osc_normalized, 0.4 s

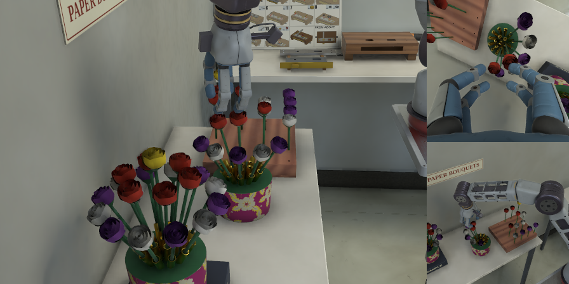R 808 366 234, 14 -19 -97, -39 89 -23, 39, tips 18 -28 146, 18 27 146, -18 24 145, -18 -24 145. Camera 705 1178 575, 14 -87 -47, -99 -13 -5

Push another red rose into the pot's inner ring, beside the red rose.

[0.003, -0.026, -0.123, 0.000, 0.000, 0.000, 0.37, 0.000, 0.006, 0.007, 0.000, 0.001, 0.007, 0.000, 0.009, 0.004, 0.000, -0.006, 0.000]
